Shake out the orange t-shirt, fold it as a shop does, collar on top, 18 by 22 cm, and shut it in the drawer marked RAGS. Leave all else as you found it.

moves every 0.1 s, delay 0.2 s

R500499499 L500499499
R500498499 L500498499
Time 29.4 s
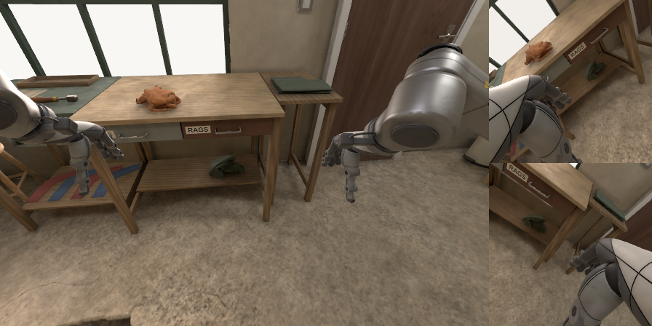C537 R555581343500600500498500600104t509490633i525612635m507613635r489613631e636556298 L422574340500600500502500400104t509510633i525388635m506387635r489387631e352548269 E499537

R501495499e500497500 L500495499e501497502
R501491499e500492500 L501491499e500493502
R501487499e500487500 L501486499e500488502
R500483499e499484501 L500483499e500484501
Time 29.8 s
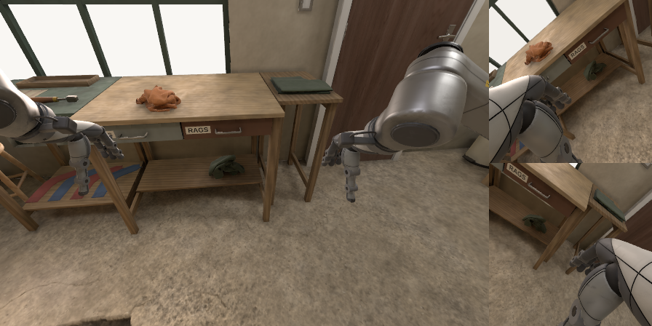C537 R555581343500600499498501600104t509490633i525612635m507613635r489613631e636556298 L422574340500600500502500400104t509510633i525388635m506387635r489387631e352548269 E499537

R500479499e499480501 L500479499e500480501
R500474499e499476501 L500475499e501477502
R500471499e499475501 L500471499e501476503
R500470499e499475501 L500470499e501475503
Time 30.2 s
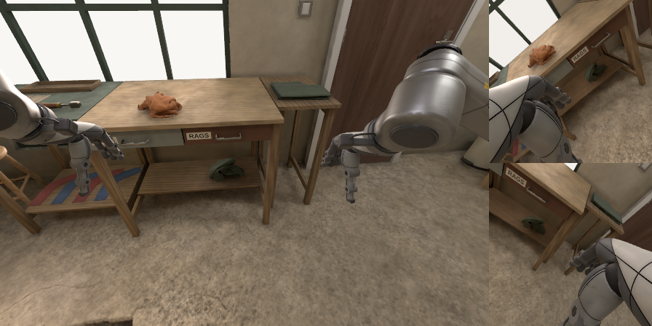C537 R555581343500600500498500600104t509490633i525612635m507613635r489613631e636557298 L422574340500600500502500400104t509510633i525388635m506387635r489387631e352549269 E499537

R500472499e499475501 L501471499e501476503
R501474499e500476500 L500474499e501477502
R501478499e500479500 L500477499e501480502
R500481499e500483501 L500481499e500483502
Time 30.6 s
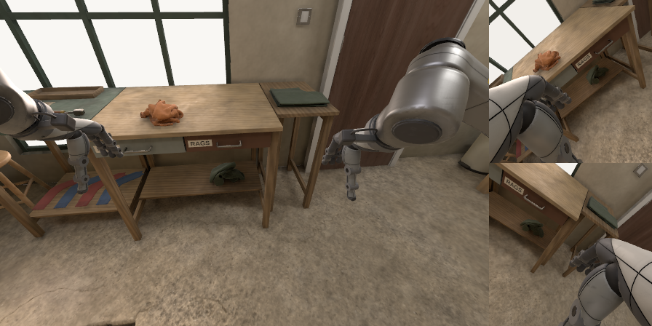C537 R555579343500600500498500600104t509490633i525612635m507613635r489613631e636555298 L422572340500600500502500400104t509510633i525388635m506387635r489387631e353547269 E499537

R500480499e499482501 L501480499e500482502
R500477499e500479500 L501478499e500478501
R500476499e500477500 L500476498e500477501
R500476499e500477500 L500475498e500477501
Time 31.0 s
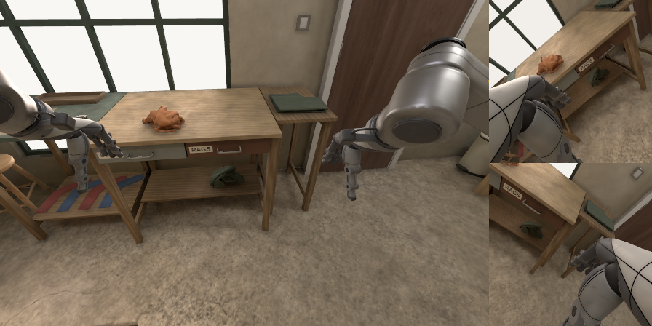C537 R555579343500600500498500600104t509490633i525612635m507613635r489613631e636555298 L422572340500600500502500400104t509510633i525388635m506387635r489387631e353547269 E499537

R500475499e500477500 L500475499e501477502
R501475499e500477500 L500475500e501477502
R501479499e500480500 L500479499e501481502
R500481499e500482501 L501480498e500482502
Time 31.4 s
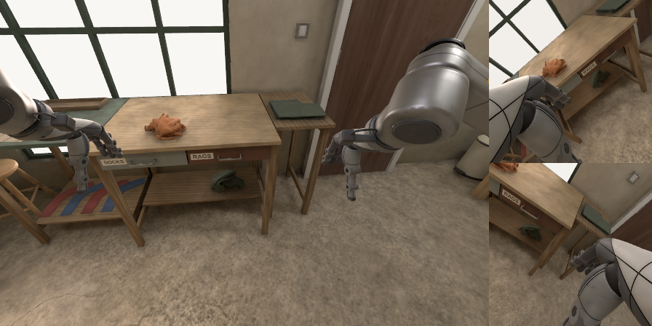C537 R555579343500600500498500600104t509490633i525612635m507613635r489613631e636555298 L422572341500600500502500400104t509510633i525388635m506387635r489387631e353547269 E499537

R500477499e499479501 L501476499e501480503
R500478498e499480501 L500478499e501480502
R501480498e500482500 L500480499e500482502
R500478499e500480501 L501478499e500480502
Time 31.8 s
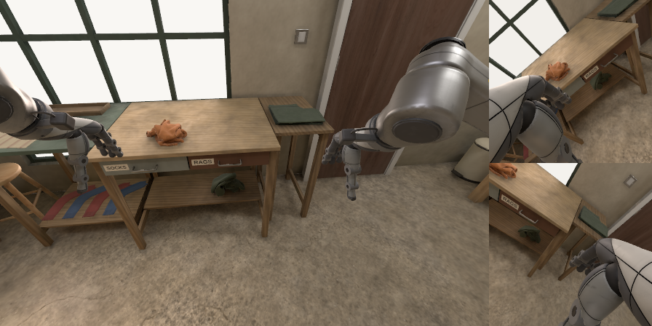C537 R555579343500600500498500600104t509490633i525612635m507613635r489613631e636556298 L422571340500600500502500400104t509510633i525388635m506387635r489387631e353548269 E499537

R500476499e500478501 L501477499e500478502
R500476499e500478501 L500476498e500478501
R501476499e500477500 L500475498e501478502
R501477499e500479500 L500477499e500480502
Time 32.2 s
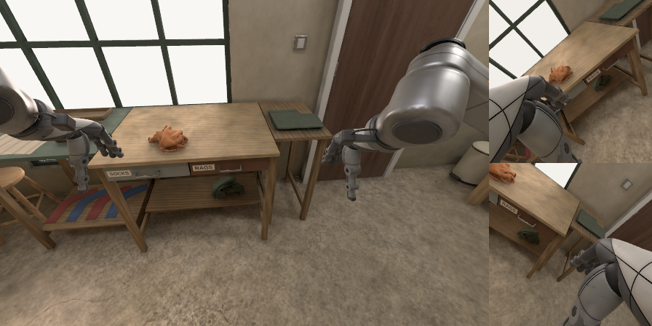C537 R555579343500600500498500600104t509490633i525612635m507613635r489613631e636556298 L422572340500600500502500400104t509510633i525388635m506387635r489387631e353548269 E499537

R501478499e499480501 L500478499e501480502
R500481499e499482501 L500481499e501482502
R500480499e499481501 L501480499e501482503
R500479499e500481500 L501479499e501482503
